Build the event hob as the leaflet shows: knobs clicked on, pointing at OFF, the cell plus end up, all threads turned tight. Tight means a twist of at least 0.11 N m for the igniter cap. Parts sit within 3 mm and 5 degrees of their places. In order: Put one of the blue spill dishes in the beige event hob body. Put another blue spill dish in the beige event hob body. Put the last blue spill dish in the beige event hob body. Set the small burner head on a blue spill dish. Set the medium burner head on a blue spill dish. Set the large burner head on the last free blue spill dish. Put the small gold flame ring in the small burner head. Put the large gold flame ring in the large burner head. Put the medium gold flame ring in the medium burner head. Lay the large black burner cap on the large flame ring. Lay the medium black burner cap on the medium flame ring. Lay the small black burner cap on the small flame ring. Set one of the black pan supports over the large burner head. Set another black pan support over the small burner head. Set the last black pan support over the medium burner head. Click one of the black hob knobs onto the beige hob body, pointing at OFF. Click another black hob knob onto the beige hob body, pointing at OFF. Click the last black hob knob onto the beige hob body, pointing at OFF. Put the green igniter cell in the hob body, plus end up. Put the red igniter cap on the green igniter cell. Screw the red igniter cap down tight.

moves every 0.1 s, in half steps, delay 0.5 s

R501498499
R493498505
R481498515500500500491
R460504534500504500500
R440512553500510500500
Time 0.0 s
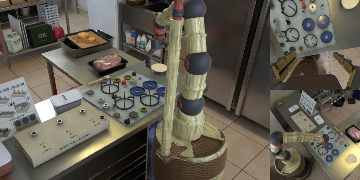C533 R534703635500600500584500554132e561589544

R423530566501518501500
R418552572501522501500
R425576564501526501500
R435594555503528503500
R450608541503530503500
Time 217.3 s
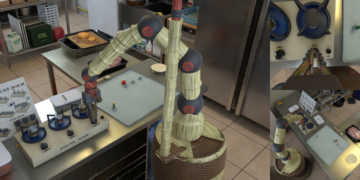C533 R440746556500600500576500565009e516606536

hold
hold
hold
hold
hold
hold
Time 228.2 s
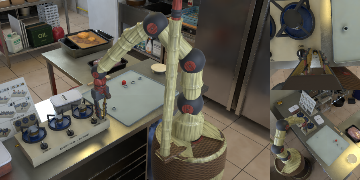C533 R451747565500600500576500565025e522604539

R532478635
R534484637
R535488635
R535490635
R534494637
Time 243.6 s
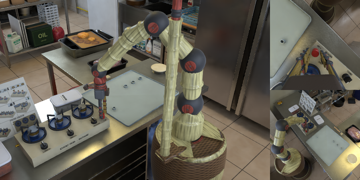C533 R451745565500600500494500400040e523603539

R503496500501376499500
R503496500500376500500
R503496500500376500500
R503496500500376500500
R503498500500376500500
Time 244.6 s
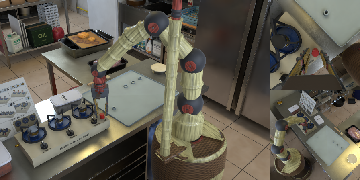C533 R451745565500600500597500524040e523603539

R504496498501376499500
R501496499500376500500
R503496500500376500500
R503496500501376501500
R503498500501376501500
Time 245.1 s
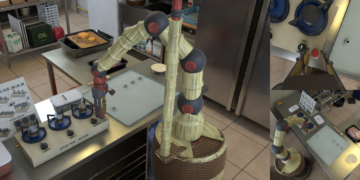C533 R451745565500600500525500597040e523603539

R503496500500376500500
R503496500501376499500
R501496499500376500500
R503498497500376500500
R503496500501376501500
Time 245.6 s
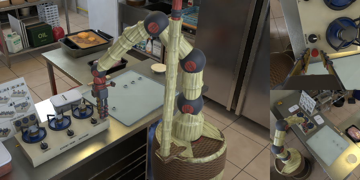C533 R451745565500600500426500567040e523603539

R503496500501382501480
R503496500500398500500
R503498500500422500500
R503496500500456500500
hold
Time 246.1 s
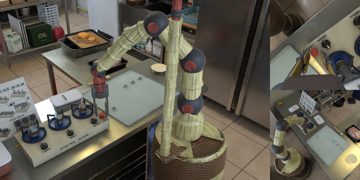C533 R451745565500600500406500466040e523603539

R504496498500498500500
hold
hold
hold
hold
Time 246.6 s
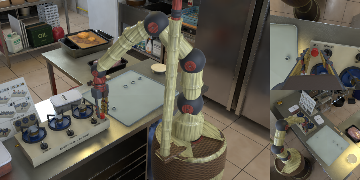C533 R451745565500600500439500421033e523603539

R503498500500526500500
R503498500500556500500
R501498499500586500500
R501498499500604500500
R501498499499612501500
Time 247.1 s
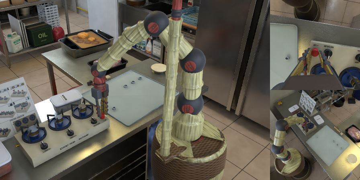C533 R451745565500600500439500421028e523603539

R501498499499614501500
R501498499499616501500
R501498499499616501500
R501498499499616501500
R500498497499616501500
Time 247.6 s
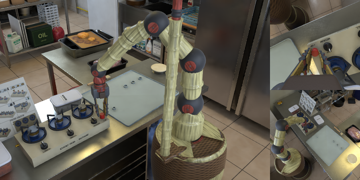C533 R451745565500600500402500481028e523603539

R500498497500616503500
R500498497500614503500
R499498499499614501500
R499498499499616501500
R499498499500616503500
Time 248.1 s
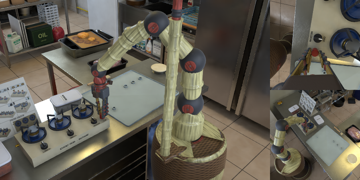C533 R451745565501600500432500573028e523603539

R499498499500616503500
R499498499500616503500
R500498500499616501500
R500498500499614501500
R500498500500614503500
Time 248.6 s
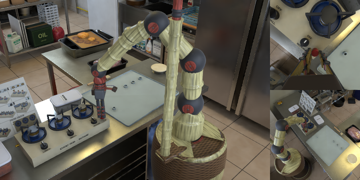C533 R451745565501600500525500597028e523603539

R500498500501616501500
R500498500500616503500
R500498500500616503500
R500498500500614503500
R501496501500614503500
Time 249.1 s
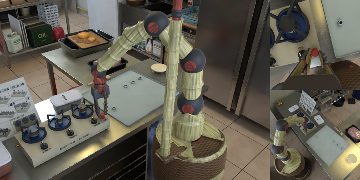C533 R451745565501600500595499532028e523603539

R501496501500616503500
R501496501501616501500
R501496501501612501500
R501496501501598501500
R503496500501576501500
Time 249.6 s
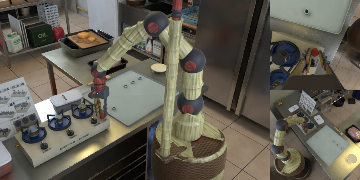C533 R451745565501600500578500437028e523603539

R503496500501544501500
hold
hold
hold
hold
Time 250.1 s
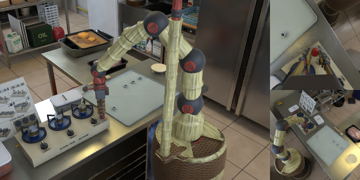C533 R451745565501600500500500400028e523603539

hold
hold
R504496501
hold
hold
R504496501500500500512
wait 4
R501498499
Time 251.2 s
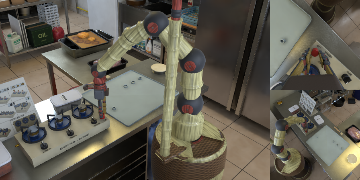C533 R451745565500600500493500400028e523603539

hold
hold
R503498497500486500500
R503498497500458500500
R503498500501424501500
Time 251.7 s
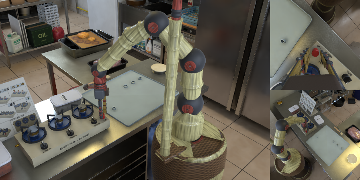C533 R451745566500600500493500400040e523603539

R503496500501398501500
R503496500500382500500
R503496500500376500500
R503496500500376500500
R504496498500376500500
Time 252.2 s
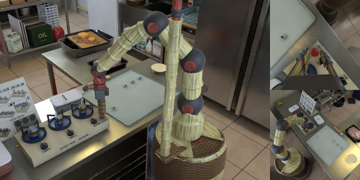C533 R451745565500600500520500402040e523603539

R504496498501376499500
R503496500501376499500
R503496500500376500500
R503498500500376500500
R503498500500376500500
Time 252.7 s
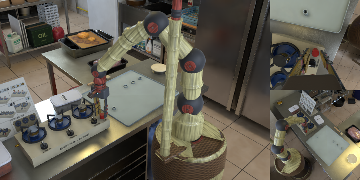C533 R451745565500600500595500469040e523603539

R503496500500376500500
R503496500500376500500
R503496500501376501500
R503498500501376501500
R503496500500376500500
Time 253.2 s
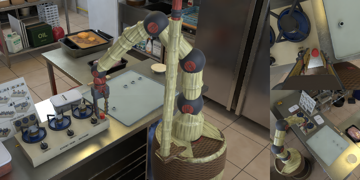C533 R451745565500600500572500569040e523603539

R504496498501376499500
R501496499503376500500
R501498499501376501500
R503496500500376500500
R504496501500376500500
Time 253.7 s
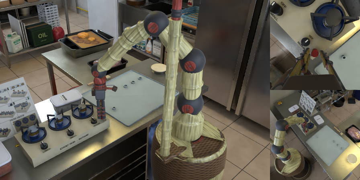C533 R451745565500600500473500596040e523603539

R503496500500376500500
R504498498500376500500
R503496497503376500500
R503496500501386501480
R503496500500404500500
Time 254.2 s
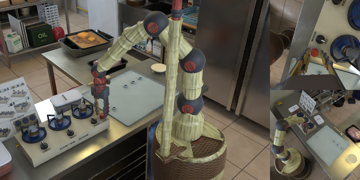C533 R451745565500600500402500521040e523603539

R504498501500434500500
R503498500500468500500
hold
hold
hold
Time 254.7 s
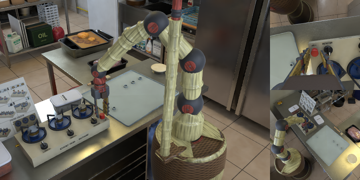C533 R451745565500600500430500429040e523603539

hold
hold
hold
R503496500500526500500
R503496500500556500500
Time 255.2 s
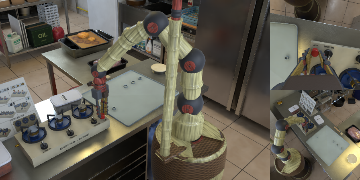C533 R451745565500600500441500420029e523603539

R503496500500586500500
R503496500500604500500
R501496499500614500500
R501496499500616500500
R501496499499616501500
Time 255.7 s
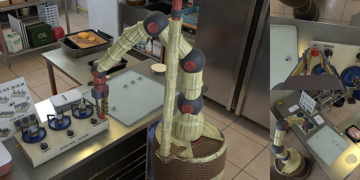C533 R451745565500600500427500431028e523603539

R501496499499616501500
R501496499499616501500
R501496499499614501500
R501496499500614503500
R501496499500616503500
